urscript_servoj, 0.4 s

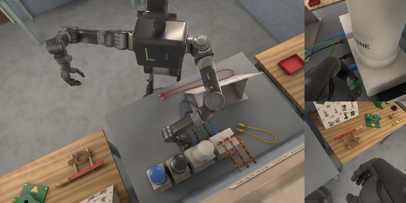R joints 130 97 -92 118 102 -105 58, 274 -410 1203, -22 42 -88, 84 -38 -39, 28, tips 15 25 124, 21 69 125, 4 68 125, -12 69 122, -28 71 110. L joints 84 23 -114 79 75 -95 -163, 495 230 885, 37 13 -92, 61 -78 13, 1, tips 15 -37 122, 15 -62 126, 6 -45 63, -11 -43 55, -22 -42 50. Torso joints 369. Base. Camera 740 132 2089, -40 -13 -91, -17 98 -6
servoj([2.2615, 1.6996, -1.6053, 2.0637, 1.7842, -1.8251, 1.0045]) # right
rq_move(181) # right
set_thumb([0.015, 0.025, 0.124]) # right
set_index([0.021, 0.069, 0.125]) # right
set_middle([0.004, 0.068, 0.125]) # right
set_ring([-0.012, 0.069, 0.122]) # right
set_little([-0.028, 0.071, 0.110]) # right
servoj([1.4704, 0.3957, -1.9981, 1.3827, 1.3094, -1.6658, -2.8420]) # left
rq_move(251) # left
set_thumb([0.015, -0.037, 0.122]) # left
set_index([0.015, -0.062, 0.126]) # left
set_middle([0.006, -0.045, 0.063]) # left
set_ring([-0.011, -0.043, 0.055]) # left
set_little([-0.022, -0.042, 0.050]) # left
set_torso([0.369])
set_base([0.000, 0.000, 0.0000])

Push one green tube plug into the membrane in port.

servoj([2.2609, 1.6975, -1.6060, 2.0636, 1.7841, -1.8241, 1.0064]) # right
rq_move(180) # right
servoj([1.4714, 0.4079, -1.9988, 1.4012, 1.2940, -1.6619, -2.8277]) # left
rq_move(255) # left
set_thumb([0.020, -0.073, 0.103]) # left
set_index([0.025, -0.020, 0.100]) # left
set_middle([0.007, -0.045, 0.062]) # left
set_ring([-0.011, -0.044, 0.055]) # left
